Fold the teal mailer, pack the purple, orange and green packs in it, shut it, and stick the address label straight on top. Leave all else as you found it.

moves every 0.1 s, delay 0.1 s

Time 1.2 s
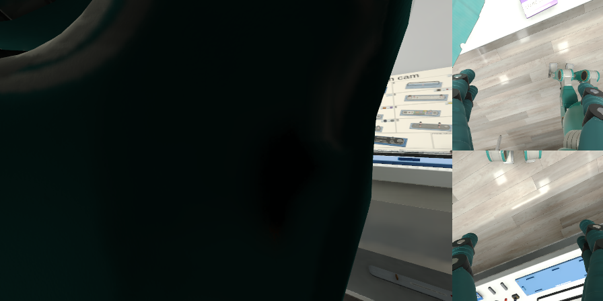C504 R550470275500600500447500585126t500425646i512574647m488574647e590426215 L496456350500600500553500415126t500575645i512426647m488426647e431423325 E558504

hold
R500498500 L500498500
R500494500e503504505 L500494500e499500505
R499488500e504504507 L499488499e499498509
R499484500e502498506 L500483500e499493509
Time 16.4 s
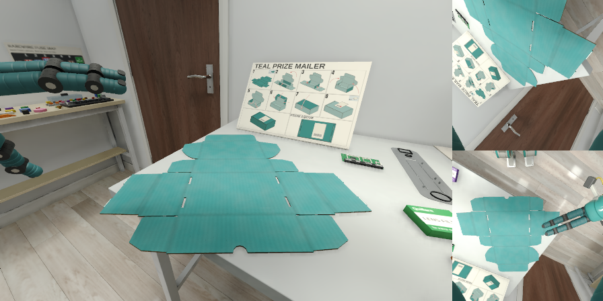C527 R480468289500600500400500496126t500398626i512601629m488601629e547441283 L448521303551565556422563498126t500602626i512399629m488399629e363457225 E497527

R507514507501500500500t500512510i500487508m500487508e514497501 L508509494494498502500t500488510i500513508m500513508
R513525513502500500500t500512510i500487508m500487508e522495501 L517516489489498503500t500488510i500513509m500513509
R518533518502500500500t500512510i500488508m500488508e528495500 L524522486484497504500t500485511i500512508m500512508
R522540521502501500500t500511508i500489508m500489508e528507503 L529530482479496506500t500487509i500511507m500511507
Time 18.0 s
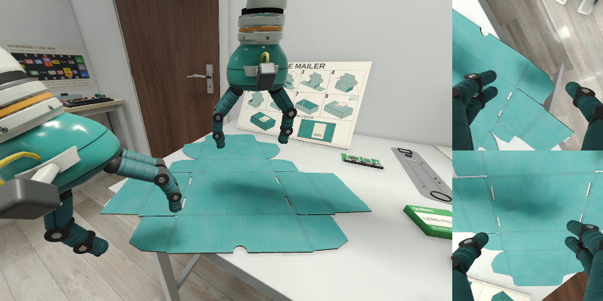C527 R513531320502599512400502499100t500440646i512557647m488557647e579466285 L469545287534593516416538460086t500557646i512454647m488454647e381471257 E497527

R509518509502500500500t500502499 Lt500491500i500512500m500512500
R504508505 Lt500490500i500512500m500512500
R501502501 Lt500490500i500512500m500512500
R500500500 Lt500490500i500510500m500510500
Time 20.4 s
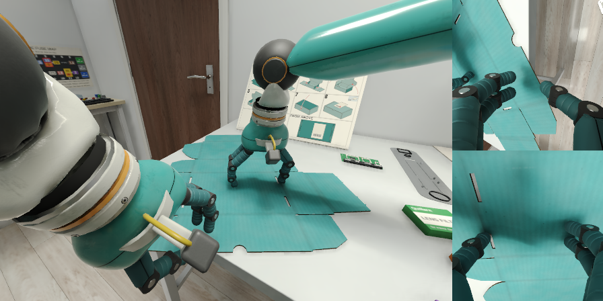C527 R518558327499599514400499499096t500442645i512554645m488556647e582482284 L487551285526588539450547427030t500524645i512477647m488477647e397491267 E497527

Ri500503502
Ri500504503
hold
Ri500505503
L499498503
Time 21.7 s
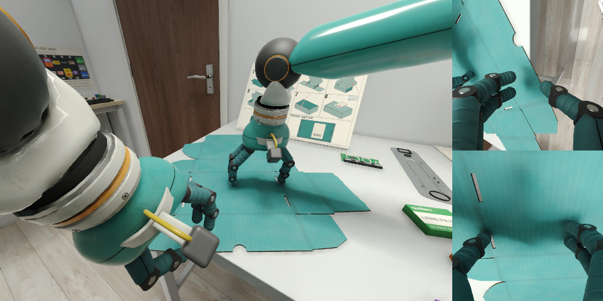C527 R519557327498599514400498498095t500443646i512554647m488556647e582482284 L487552285526588539450547427030t500524645i512477647m488477647e397491267 E497527

Ri500508500 L499517503
Rt500500499i500509500 L499515505
L499509508
L499505510
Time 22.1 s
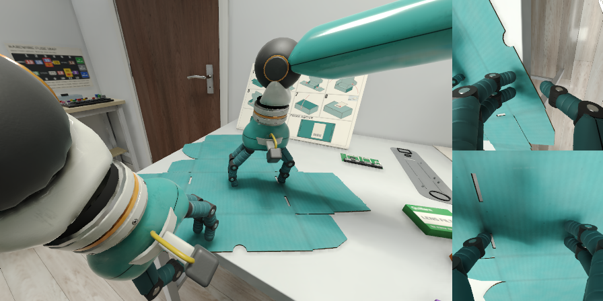C527 R519557327499599514400499499095t500444646i512555647m488556647e582482284 L486557286526588539450547427030t500524645i512477647m488477647e397495266 E497527

Rt500499500i500509500 L499503510
L499502508
hold
L500498503t500498500
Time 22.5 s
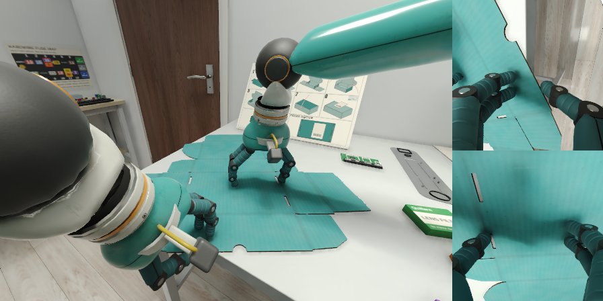C527 R519557327498599514400498498095t500444645i512555647m488556647e582482284 L486559289526588539450547427031t500526646i512477647m488477647e397495266 E497527

Ri500510500 L500494503
Rt500498501 L499489505
L499486508
L499482514t500496499
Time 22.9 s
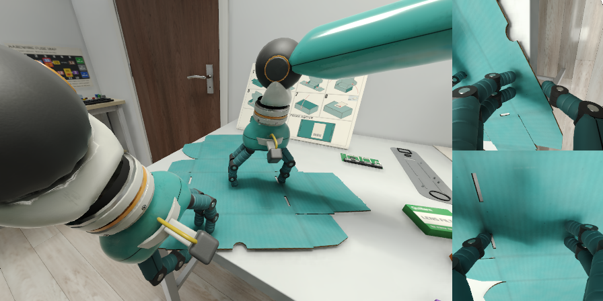C527 R519557327498599514400499499095t500444645i512555647m488556647e582482284 L486556289526588538450547427032t500527646i512477647m488477647e397493267 E497527

Rt500498500 L498476520t500494499e498477505
L497474526t500492498e498474505
L498475531t500490498
L497483533t500490498
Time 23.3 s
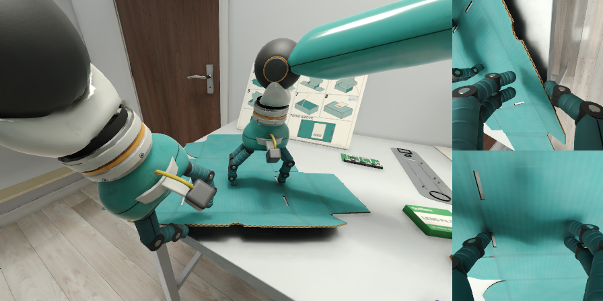C527 R519557327499599514400499500096t500443646i512557647m488556647e582482284 L485547295526588538450547427034t500529646i512477647m488477647e396485268 E497527

L497490536t500491498
L496498535
Rt500498499 L497503530
Ri500508500 L497506524
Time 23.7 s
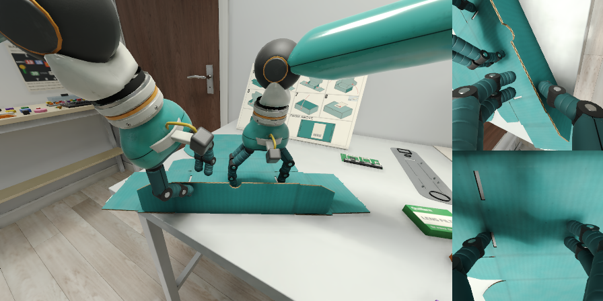C527 R519557327499599515400499499096t500443646i512557647m488556647e582482284 L485543308527588538450547427028t500522645i512477647m488477647e397481270 E497527

Ri500507500 L498507519t500497499
L499504509
L499498497t500498499
L499491484t500499500
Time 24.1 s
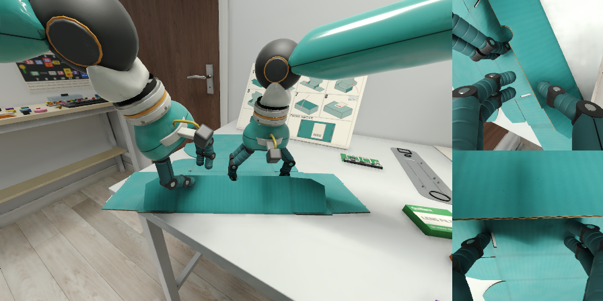C527 R519557327499599514400499499097t500442645i512557646m488556647e582482284 L484544315526588538450547427027t500521645i512477647m488477647e398481270 E497527

Ri500506500 L498486471e490490496
L494488470497499497500t500501500
Rt500499501 L489493478492497492500
L485497487488495487500t500501500
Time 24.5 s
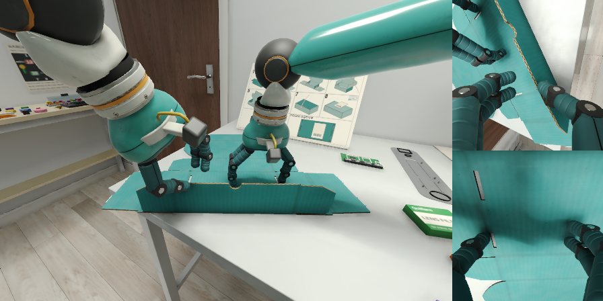C527 R519557327499599514400499499097t500442645i512557646m488556647e582482284 L483539304528588538451547426027t500521645i512477647m488477647e394478268 E497527

Rt500500501i500505501 L482499490484493482500t500502501
L481500491481492480500
L480500492481492480500
L480500493481491479500t500501500
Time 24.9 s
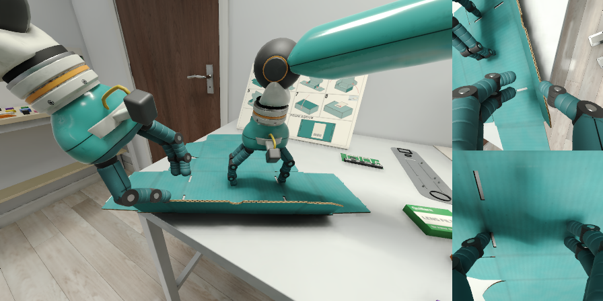C527 R519557327499599515400499500097t500442646i512557646m488556647e582482284 L476538298546586522470538413029t500523646i512477647m488477647e381478257 E497527

Ri500505501 L480499493481491479500
L481499492481492479500
L481500492481492480500
Rt500501500 L484501493484493483500
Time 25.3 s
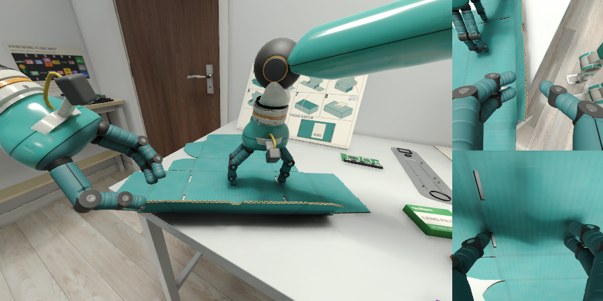C527 R519557327499599515400499499097t500442646i512557646m488556647e582482284 L468537294569572507491518402030t500524646i512477647m488477647e371481244 E497527

L489500495488495487500
Ri500504502 L494500497493497492500
hold
Rt500501500 L499501501499500499500
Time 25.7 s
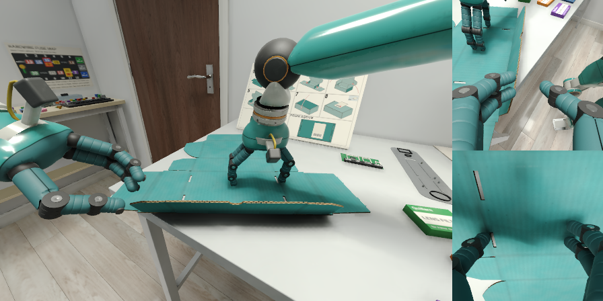C527 R519557327499599514400499499097t500442645i512557646m488556647e582482284 L463536292581558501501501400030t500524646i512477647m488477647e368486236 E497527

hold
Rt500501500
Ri500503501 L500505503
L499512507500501500500
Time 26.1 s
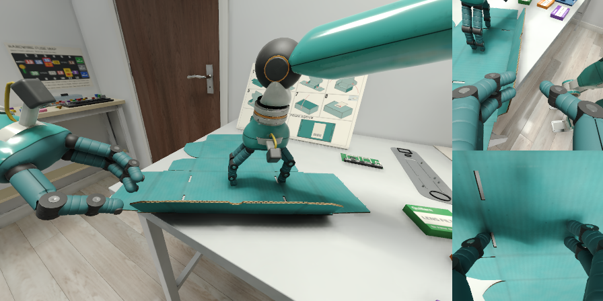C527 R519557327498599514400498499097t500442645i512557647m488556647e582482284 L463536292582557501501500400030t500524646i512477647m488477647e368487236 E497527

L498522512
L498530516500502500500
L498531520
L498526523
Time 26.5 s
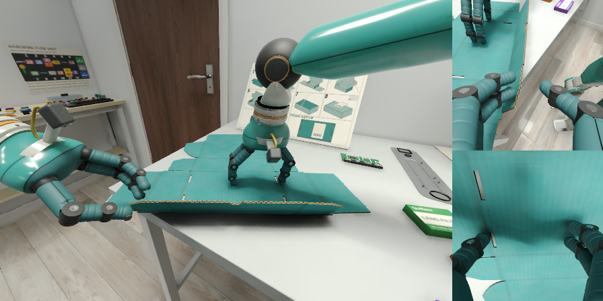C527 R519557327498599514400498499097t500442645i512557647m488556647e582482284 L462545296582557500499500400030t500524646i512477647m488477647e371493239 E497527

Rt500502501i500502501 L499517526e516510518
L501507531
L507500533
Ri500502500 L514498531499500500500
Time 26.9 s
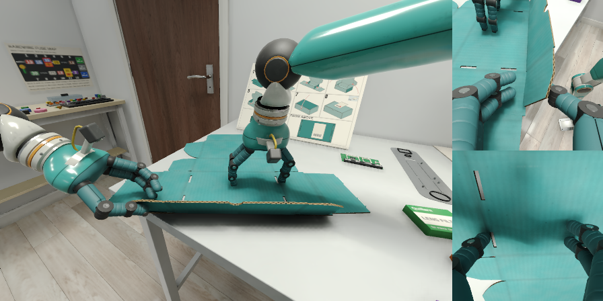C527 R519557327498599514400499499097t500442646i512557647m488556647e582482283 L462552307582557499498501400030t500525646i512477647m488477647e378498246 E497527

L521497526
L526498518500500501500t500498500
Rt500503500 L526499511
L523500506
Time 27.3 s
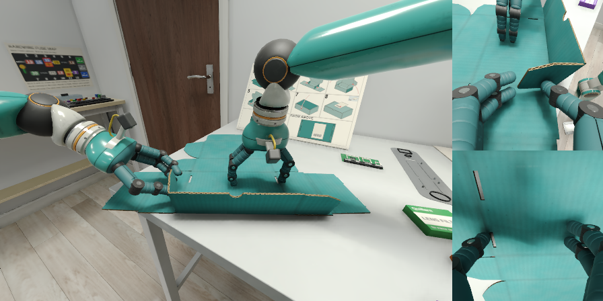C527 R519557327499599514400499500097t500442646i512557646m488556647e582482284 L471551317582557498498500400031t500525646i512477647m488477647e387500255 E497527

Ri500501502 L512499504
L496498504
Ri500500502 L479496506
L465494509e489492495
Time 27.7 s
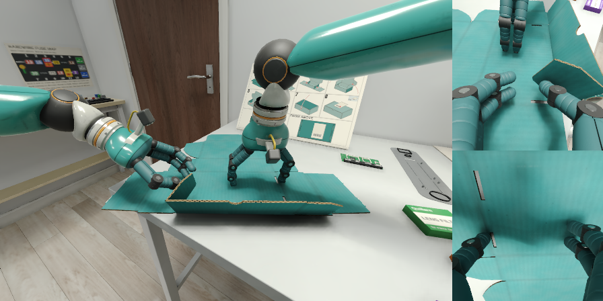C527 R519557327499599514400499499097t500443645i512557646m488556647e582482284 L474550320582558498498500400029t500523646i512477647m488477647e389500257 E497527

Ri500500502 L463493512497496501500e489489496
L472494514493491503500e492487499
L485496516488484507500t500501500
Ri500499503 L494500518482477510500
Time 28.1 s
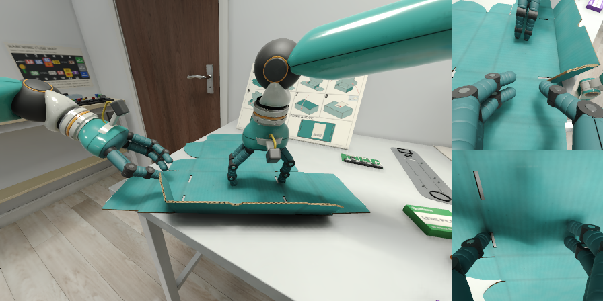C527 R519557327499599514400499499097t500442645i512557646m488556647e582482284 L461546325580560502508493401029t500523646i512477647m488477647e386494257 E497527

Rt500504501 L499500520479472511500
L501500521479471512500
L501500521478471512500
L501501521478470512500
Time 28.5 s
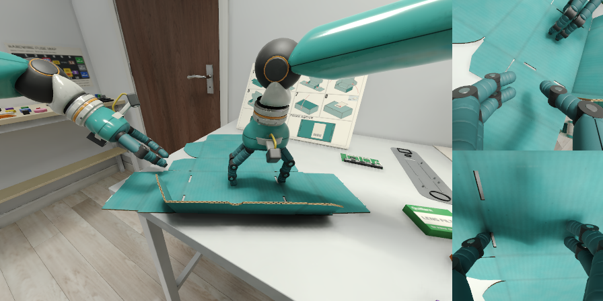C527 R519557327498599514400499499097t500443645i512557647m488556647e582482284 L460546332568573511543472414030t500524646i512477647m488477647e388487261 E497527

L501501522478470512500e527475524
L501501522478470512500
Ri500499501 L502500522478471512500
L501501521479472512500
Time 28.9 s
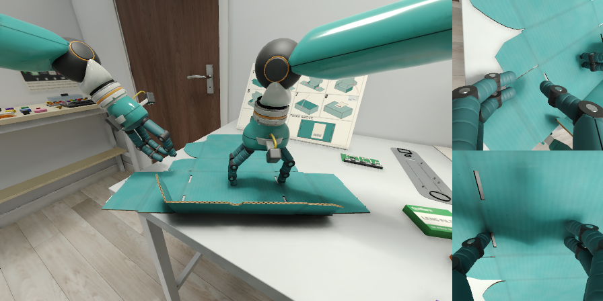C527 R519557327498599514400499499097t500443646i512557647m488556647e582482284 L461546341549587510579461454030t500524646i512477647m488477647e399477271 E497527

L501504518482476511500
Ri500498501 L501511513488483509500
Rt500504500 L501517508493490506500
Ri500498502 L500519504497496504500
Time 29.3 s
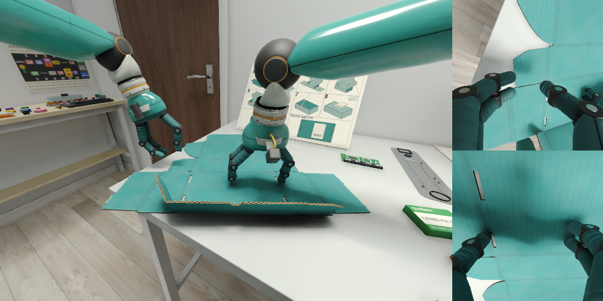C527 R519557327499599514400499499097t500443646i512557646m488556647e582482284 L461549348533594500594467494030t500524646i512477647m488477647e417476279 E497527

L500518501
L501515501
L501511501
hold
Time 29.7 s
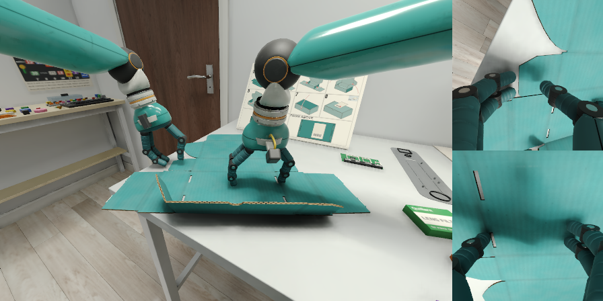C527 R519557327499599514400499499097t500443645i512557646m488556647e582482284 L461555348530596499596470498030t500524646i512477647m488477647e423480280 E497527

L501503501
Rt500504501i500497503 L504503501500500500500
L507503501
L509503501
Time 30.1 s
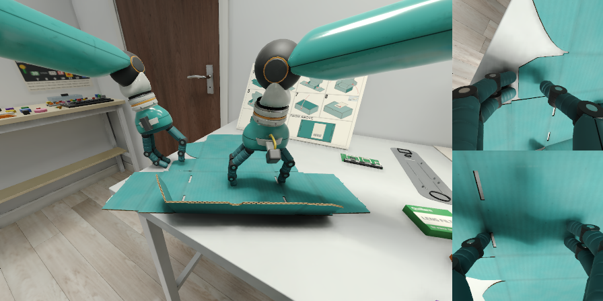C527 R519557327499599515400499499097t500443645i512557646m488556647e582482284 L462556348529596499596471498030t500524646i512478646m488478646e424481280 E497527

Ri500497502 L509502501
L509503501i500499501
L509503501
hold
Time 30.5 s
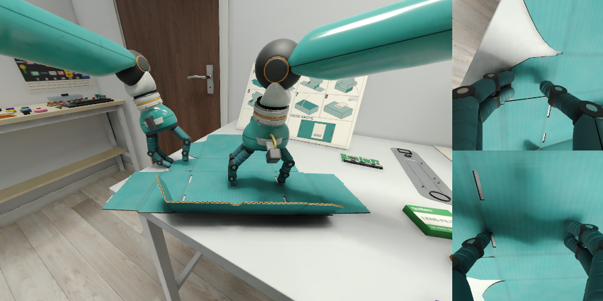C527 R519557327498599515400498499096t500443645i512556647m488556647e582482284 L464556349529596500596471499032t500524646i512475647m488475647e426481281 E497527

Li500503500
Li500504500m500505500
L505503500500501497500i500505499m500505499
L505501500500501493500m500506499
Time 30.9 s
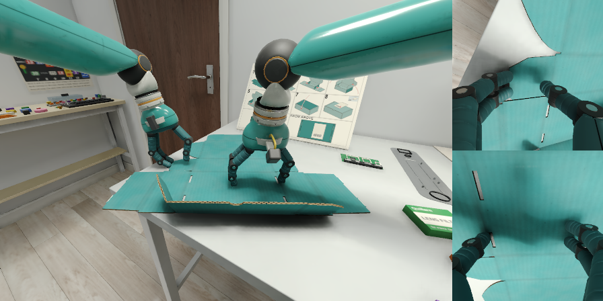C527 R519557327498599515400498499096t500443646i512556647m488556647e582482284 L465556349528596500596472499034t500524646i512473647m488473647e426481281 E497527

L504497500500500490500i500506499m500507499
L504494501499500487500i500507499m500507499
L504491501499501486500i500508499m500508499
Ri500498501 L505490500500501486500i500509498m500510498
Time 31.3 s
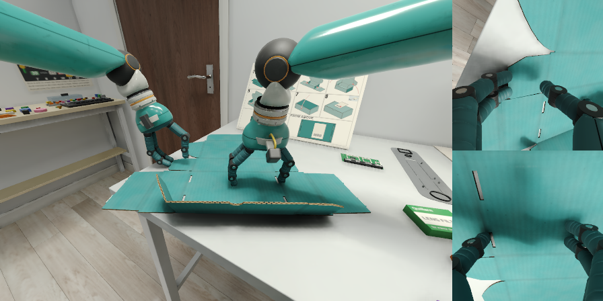C527 R519557327498599514400499499096t500443646i512556647m488556647e582482284 L464554348541591499591459499035t500524646i512473648m488472648e422482280 E497527

L507489500500501487500i500510498m500511498
L510489500500501489500i500511498m500512497
L513489500500500491500i500512497m500513497e496498500
Rt500505501 L516488500499500492500i500513497m500513496e498496501
